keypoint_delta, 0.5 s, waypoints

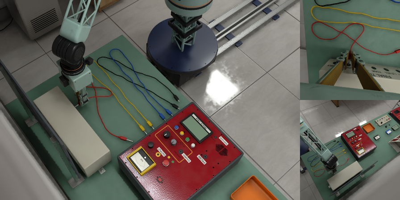R -281 1295 752, -2 100 -1, 63 0 -77, 12. Base. Camera 1356, 1 87 50, 100 -1 0

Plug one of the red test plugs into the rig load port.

R490499492507500490492500508 B500500500
